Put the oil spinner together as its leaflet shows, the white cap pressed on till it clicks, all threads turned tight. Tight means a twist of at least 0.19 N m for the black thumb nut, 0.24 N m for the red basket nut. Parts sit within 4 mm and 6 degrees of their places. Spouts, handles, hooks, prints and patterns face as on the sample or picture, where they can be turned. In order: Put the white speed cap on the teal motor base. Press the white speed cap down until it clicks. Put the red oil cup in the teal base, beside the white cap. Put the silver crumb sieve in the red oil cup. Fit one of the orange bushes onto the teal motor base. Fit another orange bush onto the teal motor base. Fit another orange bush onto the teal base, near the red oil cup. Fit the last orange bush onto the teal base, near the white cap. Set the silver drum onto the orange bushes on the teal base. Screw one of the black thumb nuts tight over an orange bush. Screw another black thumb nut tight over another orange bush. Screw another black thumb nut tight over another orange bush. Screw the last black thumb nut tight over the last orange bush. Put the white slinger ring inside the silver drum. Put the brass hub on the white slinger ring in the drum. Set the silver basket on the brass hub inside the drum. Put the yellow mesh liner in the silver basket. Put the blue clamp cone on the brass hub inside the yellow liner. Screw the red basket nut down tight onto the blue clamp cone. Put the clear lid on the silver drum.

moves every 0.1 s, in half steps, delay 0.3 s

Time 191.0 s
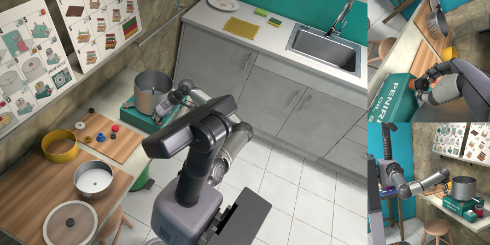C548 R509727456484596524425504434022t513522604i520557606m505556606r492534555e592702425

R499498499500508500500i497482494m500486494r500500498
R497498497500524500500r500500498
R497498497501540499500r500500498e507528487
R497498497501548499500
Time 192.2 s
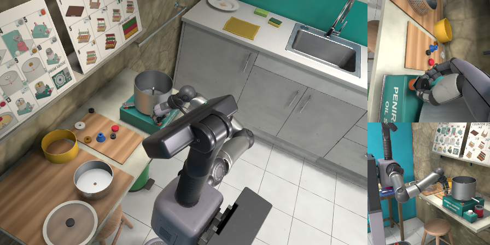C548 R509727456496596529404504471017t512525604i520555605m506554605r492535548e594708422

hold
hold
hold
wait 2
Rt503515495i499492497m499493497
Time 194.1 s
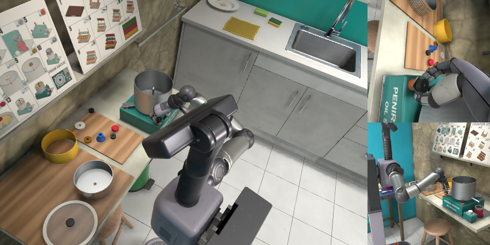C548 R509727456495596529405504468031t513518604i520560605m506561605r492534554e595708422

R500498500500458500500
R501498499500460500500
R501498499500468500500
R500498497500480500500
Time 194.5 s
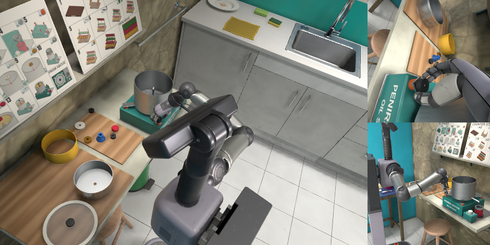C548 R509727456489596527413504451031t513518604i520560605m506561605r492534555e593706423

R499500499
hold
hold
R499498499
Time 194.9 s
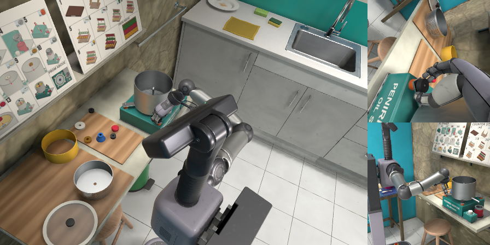C548 R509727456484596524424504435031t513518604i520560605m506561605r492534555e592703425

R503498497t500502500i500498500m500498500
R521498490t500506499i499497499m499497499
R535498489t500502500i500499500m500498500
R513500515t500506499i499496499m500497499
R475500543t501512497i499493498m500491497r500500498
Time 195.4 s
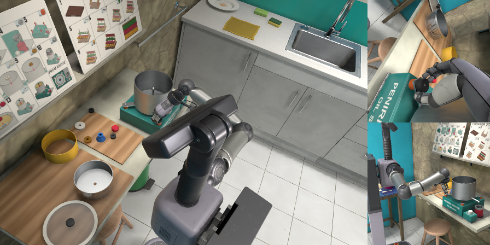C548 R509727456484596524425504434030t513518604i520560605m506561605r492534555e592703425

R448500536t501516496i499492498m500486496
R445500511t501511497m499488496r500500497
R480502469t498491502i499498500m500500501r500500502
R523502436t499488503i500501501
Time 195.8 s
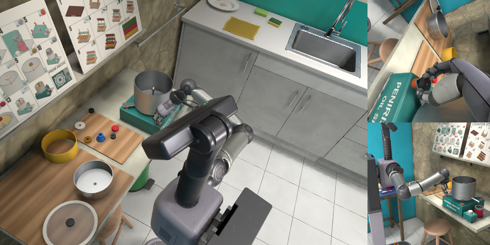C548 R510727457484596523425504434020t513528602i521560605m506561605r492534554e593704425

R554498447t500485503m500506502
R559498485
R520496534t509500501
R473498566t503504500
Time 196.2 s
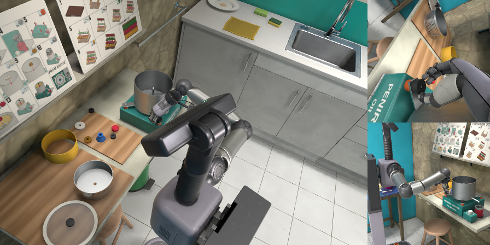C548 R507727454484596525425504434028t503517604i520558605m505557605r492534555e591701426

R442500549t501505499
R439502514t499505499m499494499
R481502465
R526498433i499498499m500499500
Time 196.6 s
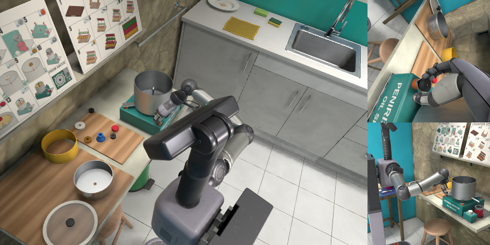C548 R512727456483596524425504434034t513515605i520558606m506564606r492534556e593704424

R557496449
R558498489
R518498536t505506499i500501500
R470500566t502502500
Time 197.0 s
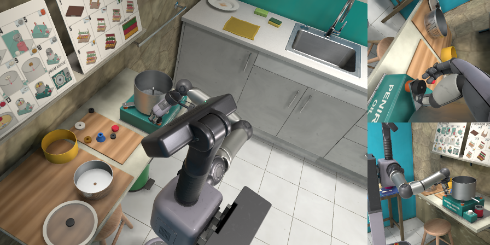C548 R508727454484596524425504434031t507515605i520558605m505558605r492534556e591701426

R440500548
R441502512m499494499
R481502465i499495500
R528498433i500498500m500499500
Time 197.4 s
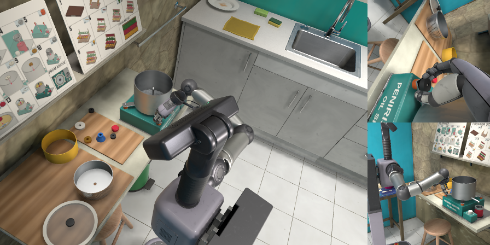C548 R512727456483596524425504434029t513520604i520559605m506564606r492534556e593704424

R557496449
R559496488t504503500
R516496535t504506499
R473500566t501502500
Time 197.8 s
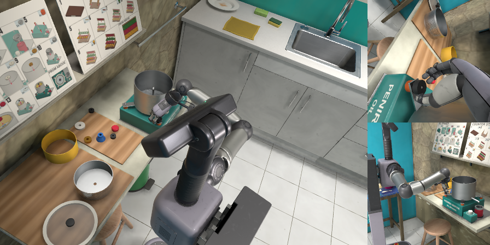C548 R506727455484596524425504434029t509517605i520558605m505558605r492534556e591701426

R463500542m500499500
R477502506t500499500m499494499
R494502486m499496499
R502500480i499495499m500499499
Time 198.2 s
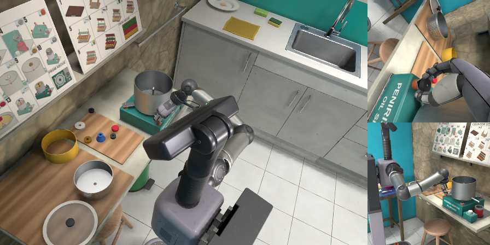C548 R512727455483596524425504434028t513521604i520558605m506564606r492534556e593704424

R501498487501500499500i499496499
Rm500501500
hold
hold
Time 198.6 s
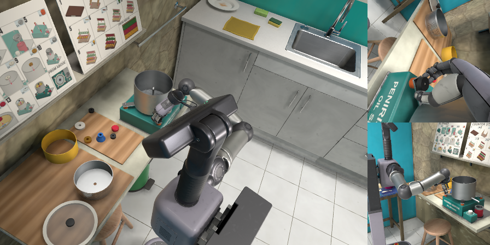C548 R509727456484596524425504434027t513520604i520559605m505558605r492534556e592702425

Rt500505500i500501500m500495500
hold
Rm500495500
Ri500501500m500501499
Rt501510497i500496499m500494497r500500499
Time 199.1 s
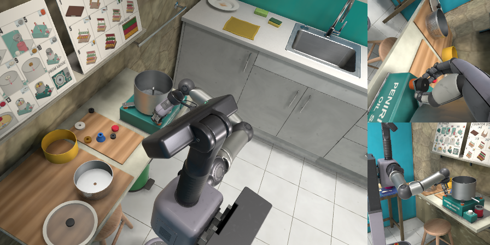C548 R509727456485596525425505434025t513520604i520558605m505558605r492534556e592702425

Rt502521492i499490497m500489495r500500497
Rt503528487i499486496m499484493
Rt502520493i499491498m499488496
R499498496500508500500t501518493m500490496r500500498
R497498494500524500500r500500498
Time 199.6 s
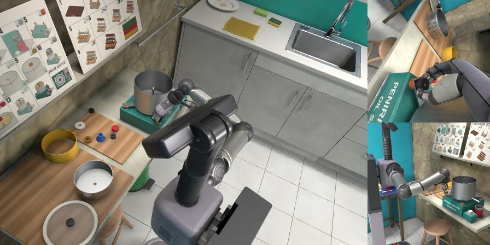C548 R509727456484596525425505434019t513525604i520558604m505556605r492534555e592702425

R497498494500538500500r500500498
R496498496500548500500t502520492m499490496r500500498
R496498496501552501500t504524491i499491498m499488496r500500498
R496498496501554501500t505521492i499493498m499490496r500500498
